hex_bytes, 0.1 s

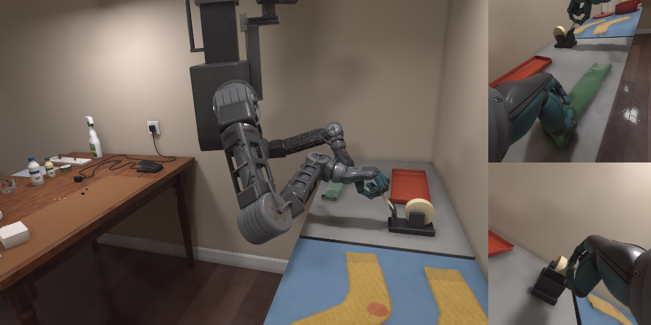R 391 453 933, 57 79 -23, 74 -61 -28, 0, tips 18 38 106, 20 50 108, 7 43 67, -10 40 59. L 354 549 1308, -29 94 -16, -48 0 88, 4, tips 17 -33 106, 18 -61 108, 7 -44 74, -10 -40 67. Base. Camera 561, -2 32 95, 100 8 0

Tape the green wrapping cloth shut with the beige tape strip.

7FD80680687A801800FEB8008008008008008008008007F3800800800800800800800800800F68800800800800800800800800800800800800800800800
